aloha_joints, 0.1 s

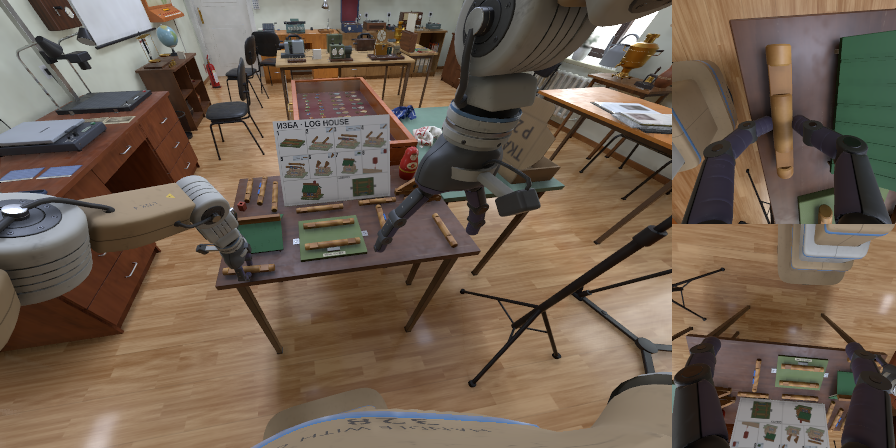R joints 146 29 -107 124 -71 46 96, 284 -200 340, 0 0 -100, 0 100 0, 126, tips 0 -74 146, 0 74 147. L joints 87 2 -118 53 -58 6 -41, 518 145 22, 17 -2 -98, 98 -12 17, 16, tips 0 15 145, 0 -17 146. Torso joints 522. Base. Head -13 46. Camera 99 -19 592, 68 -16 -72, -22 -97 0
[1.517, 0.035, -2.065, 0.919, -1.006, 0.098, -0.718, 0.13, 0.000, 0.015, 0.145, 0.000, -0.017, 0.146, 2.553, 0.504, -1.867, 2.169, -1.237, 0.796, 1.676, 1.00, 0.000, -0.074, 0.146, 0.000, 0.074, 0.147, 0.522, 0.000, 0.000, 0.000, -0.225, 0.799]

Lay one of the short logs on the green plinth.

[1.583, 0.074, -2.031, 1.024, -1.054, 0.092, -0.704, 0.01, 0.000, 0.004, 0.141, 0.000, 0.001, 0.139, 2.553, 0.504, -1.866, 2.169, -1.237, 0.796, 1.677, 1.00, 0.000, -0.074, 0.146, 0.000, 0.074, 0.147, 0.522, 0.000, 0.000, 0.000, -0.225, 0.799]
